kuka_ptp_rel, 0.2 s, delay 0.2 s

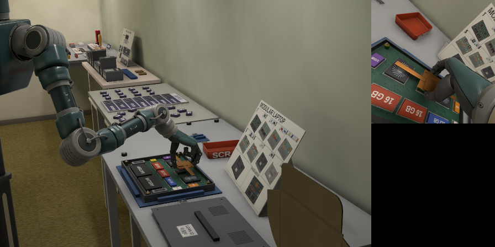R joints -20 26 26 107 12 -66 34, 366 -477 51, -1 1 -100, 71 -71 -1, 51, tips 14 8 124, 24 74 125, 6 74 125, -10 43 56, -22 41 51. Torso joints 813. Base. Camera -1198 -1247 704, 86 42 -28, 43 -90 -4

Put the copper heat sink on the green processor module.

PTP_REL {A1 0.19, A2 -0.49, A3 -0.43, A4 -0.33, A5 -0.98, A6 0.27, A7 0.35}
GRIP(36.3)
